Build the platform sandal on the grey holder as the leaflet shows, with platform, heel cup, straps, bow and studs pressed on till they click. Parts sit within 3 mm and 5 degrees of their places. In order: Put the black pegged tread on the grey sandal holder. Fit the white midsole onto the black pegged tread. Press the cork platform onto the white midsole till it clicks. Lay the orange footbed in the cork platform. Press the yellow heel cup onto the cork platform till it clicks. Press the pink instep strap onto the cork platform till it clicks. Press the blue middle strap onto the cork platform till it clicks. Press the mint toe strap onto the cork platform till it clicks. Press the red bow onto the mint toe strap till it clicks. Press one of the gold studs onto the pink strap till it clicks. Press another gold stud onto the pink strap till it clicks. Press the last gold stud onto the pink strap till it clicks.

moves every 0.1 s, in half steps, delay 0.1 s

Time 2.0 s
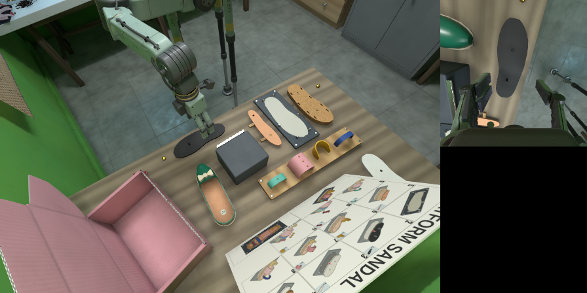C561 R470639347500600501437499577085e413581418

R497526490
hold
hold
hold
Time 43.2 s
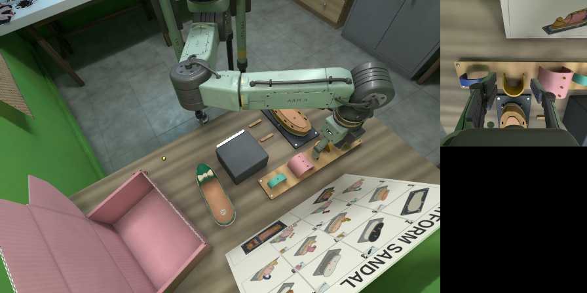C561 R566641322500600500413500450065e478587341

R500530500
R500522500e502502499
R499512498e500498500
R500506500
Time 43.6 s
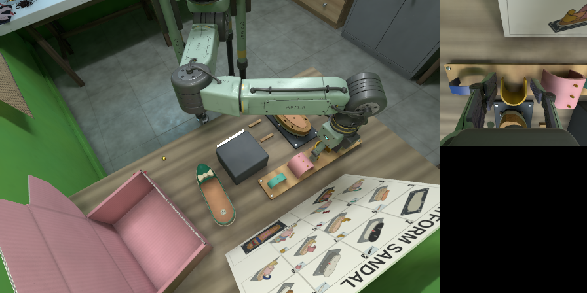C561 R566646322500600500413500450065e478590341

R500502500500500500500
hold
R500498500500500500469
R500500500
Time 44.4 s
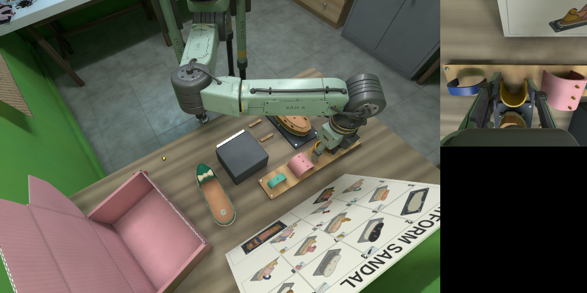C561 R566647322500600500413500450047e478590341

hold
hold
hold
hold
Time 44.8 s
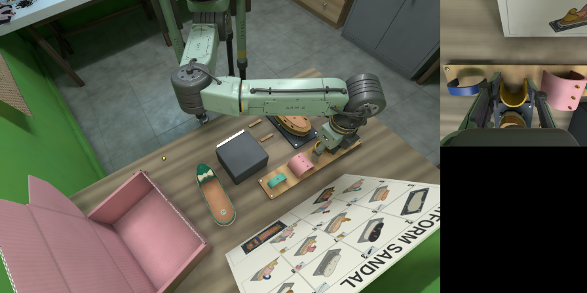C561 R566647322500600500413500450046e478590341

hold
hold
R500486500
R499470502
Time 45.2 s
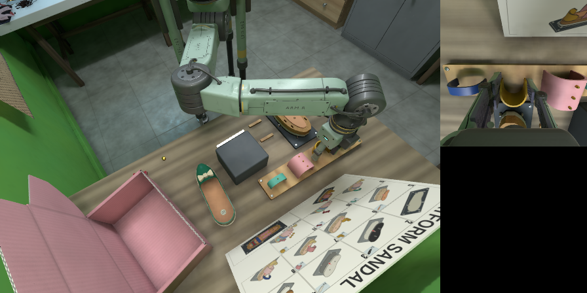C561 R566646322500600500413500450046e478590341

R492448515500502500500
R480436533500504500500
R465444560500508500500e462464513
R453460582501512502500e449466517
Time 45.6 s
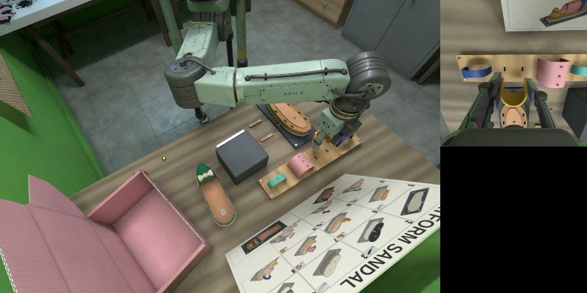C561 R563635327501600499412500452046e475586342

R447472590502512501500e445472518
R446476594502510501500e445480518
R446482594502506501500e447482519
R444488597e447488519
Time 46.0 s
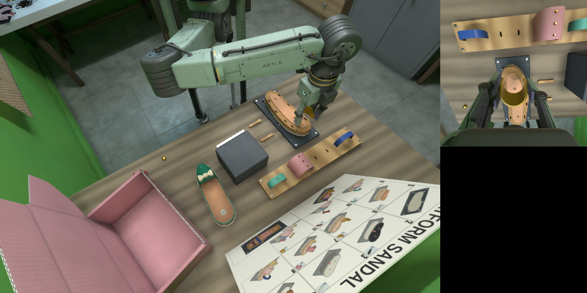C561 R552629346500600499409500459046e463579345

R444496595502498501500e452490520
R444504595502494501500e454494519
R451516589502488501500
R459528576502484501500
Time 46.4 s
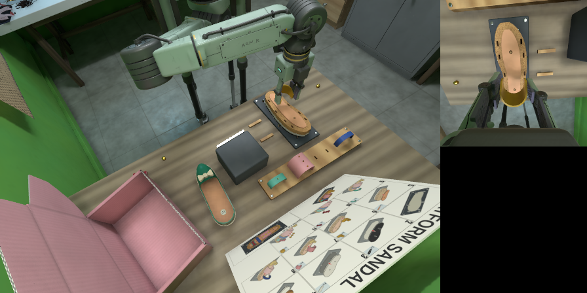C561 R540629366500600499410500457046e453577350

R474534547502488501500
R488532522502494499500
R498520507
hold
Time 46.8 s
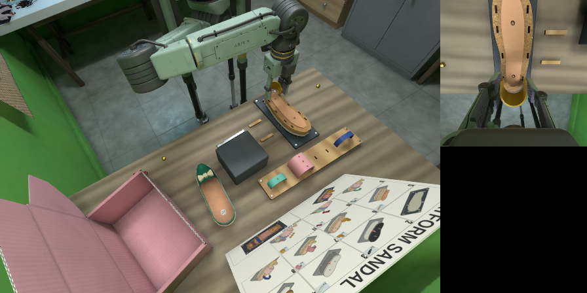C561 R535635375500600500413500450046e449580350

hold
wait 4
R500502500502498501500
R502506499
R502514499
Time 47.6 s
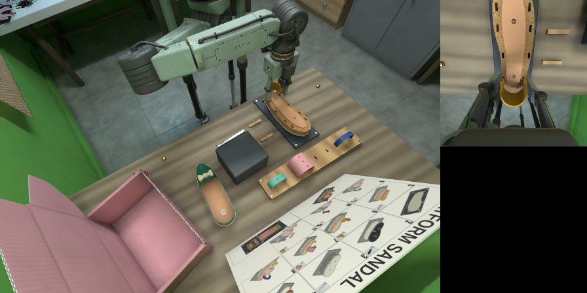C561 R535636375500600501414500449046e449581350

R500522500
R498524501
R500522500
R500526500
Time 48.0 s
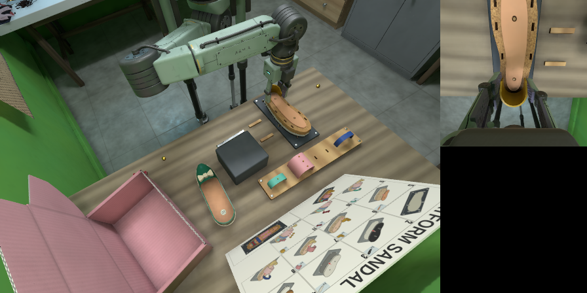C561 R535639375500600501414500449046e449582349

R500532500
hold
R499528498
R499516498
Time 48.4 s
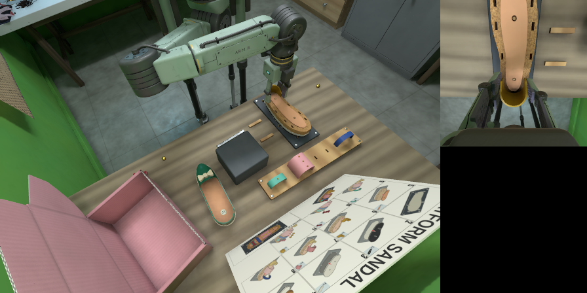C561 R535639375500600500414500450046e449583349

R499504498
R500502500
hold
hold
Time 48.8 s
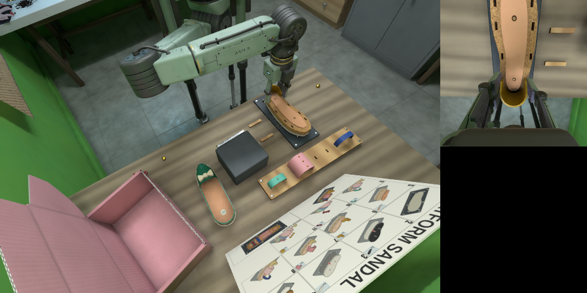C561 R535639375500600500414500450046e449583349

R500502500500500500510
hold
hold
hold
R500498500
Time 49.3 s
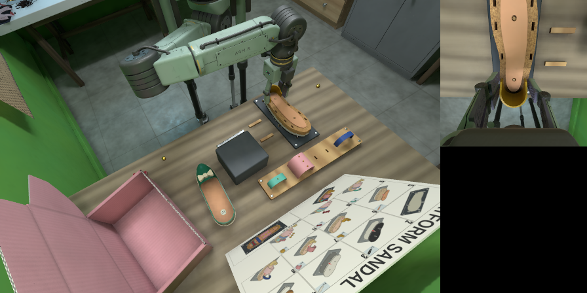C561 R535639375500600500414500450057e449583349

hold
hold
hold
R500486500e499488504
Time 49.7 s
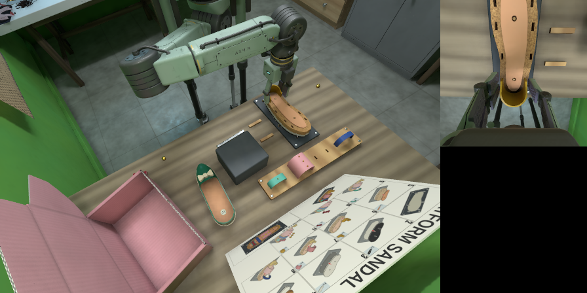C561 R535639375500600500414500450056e449583349

R501470496e500482506
R504450478e500480506
R508440454500500500517e504482505
R514458425e504496499
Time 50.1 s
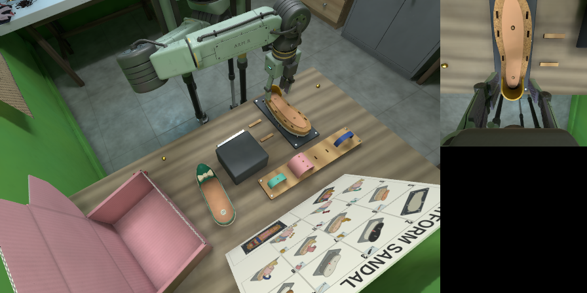C561 R536631372500600500414500449056e449580350

R520484401e510508493
R521498390e516512489
R520500388e521510488
R522498388e525510487
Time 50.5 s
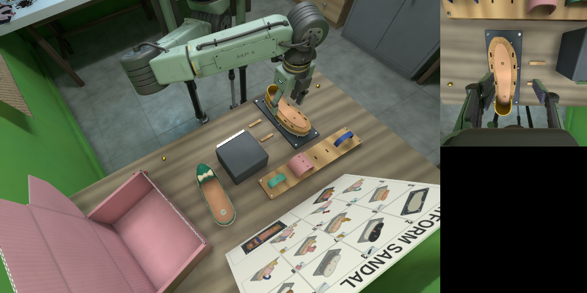C561 R540627351500600501414500449073e450580349

R521500386e532506487
R520500388
R523500390
R520508396
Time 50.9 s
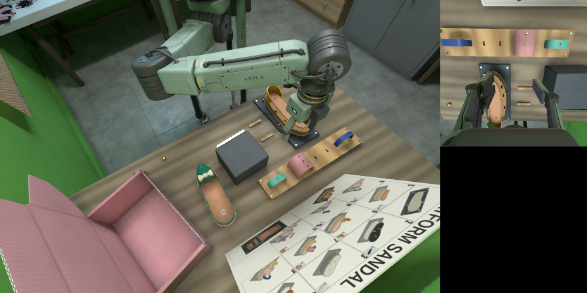C561 R544626327500600502414501449073e457582346

R517518408e538508487
R510526439
R505528474
R502522493
